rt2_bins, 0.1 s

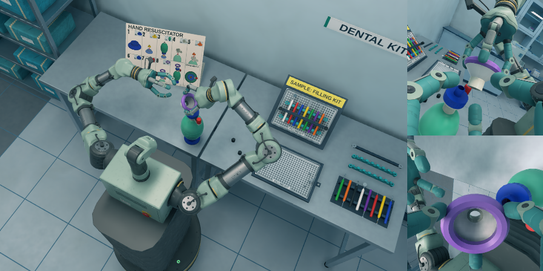R 400 -15 359, -1 62 -78, -36 -73 -58, 74, tips 0 -44 146, 38 22 146, -39 24 146. L 420 99 360, 0 -100 1, -52 0 86, 44, tips 0 29 146, 26 -15 146, -26 -15 147. Base. Camera -350 -415 1673, 43 19 -89, 46 -89 4

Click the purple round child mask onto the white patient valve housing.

0 127 128 128 110 128 125 149 128 128 128 128 128 128 128 128 128 128 128 128 128 128 128 177 128 128 128 128 128 128 128 128 128 128 128 128
